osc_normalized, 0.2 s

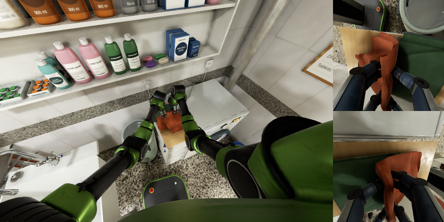R 620 -211 953, -32 3 -95, -92 -24 30, 3, tips 0 -10 143, 12 10 145, -12 11 145. L 601 -115 953, -27 -14 -95, 94 19 -30, 2, tips 0 9 142, 12 -10 145, -12 -11 146. Base. Head -14 54. Camera 106 -19 1716, 57 -14 -81, -24 -97 0

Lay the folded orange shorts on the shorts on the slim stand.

[0.066, 0.014, -0.015, 0.000, 0.000, 0.000, 1.00, 0.000, 0.000, 0.000, 0.000, 0.000, 0.000, 0.000, 0.000, 0.000, 0.060, 0.012, -0.011, 0.000, 0.000, 0.000, 1.00, 0.000, 0.000, 0.000, 0.000, 0.000, 0.000, 0.000, 0.000, 0.000, 0.000, 0.000, 0.000, 0.000, 0.000]
